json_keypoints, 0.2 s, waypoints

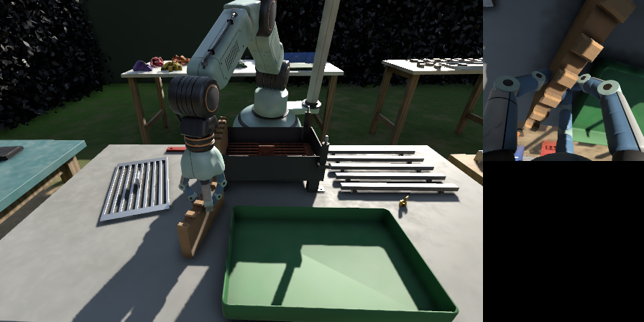R 538 -271 76, 1 0 -100, 39 92 0, 16, tips 0 -25 147, 7 8 142, -7 8 142. Base. Camera 996 -228 451, -86 8 -50, 10 99 -2
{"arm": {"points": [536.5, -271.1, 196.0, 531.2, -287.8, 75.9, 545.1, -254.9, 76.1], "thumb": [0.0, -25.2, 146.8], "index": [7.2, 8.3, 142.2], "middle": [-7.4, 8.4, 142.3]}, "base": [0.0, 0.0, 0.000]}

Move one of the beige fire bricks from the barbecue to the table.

{"arm": {"points": [535.6, -270.8, 195.1, 532.8, -281.6, 75.1, 541.5, -260.9, 75.1], "thumb": [0.0, -25.8, 146.8], "index": [7.7, 8.8, 142.2], "middle": [-7.9, 8.9, 142.3]}}
